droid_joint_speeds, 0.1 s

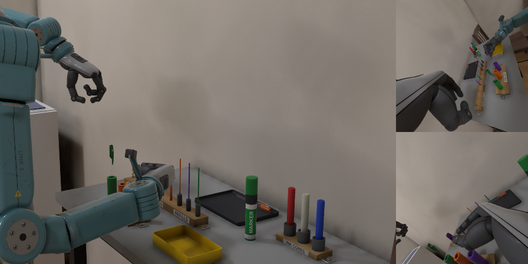R joints -6 15 -6 108 92 -42 13, 407 -77 918, 1 100 -5, 100 -2 -8, 0, tips 15 34 124, 16 55 127, 7 44 65. L joints 116 75 -119 131 80 -37 12, 413 217 1009, 7 -8 -99, -67 74 -10, 5, tips 18 -32 106, 18 -61 108, 6 -44 75. Torso joints 323. Base. Camera -284 -1341 1384, 54 80 -26, 83 -55 1

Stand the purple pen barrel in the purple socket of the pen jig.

[0.32, 0.33, -0.09, 0.35, -1.17, 0.03, 1.10, 0.91, 0.000, 0.012, 0.000, 0.006, -0.030, -0.004, 0.000, 0.003, 0.015, 0.00, 0.00, 0.00, 0.01, -0.01, 0.00, 0.01, 0.94, 0.000, 0.000, 0.000, 0.000, 0.000, 0.000, 0.000, 0.000, 0.000, 0.000, 0.000, 0.000, 0.00]
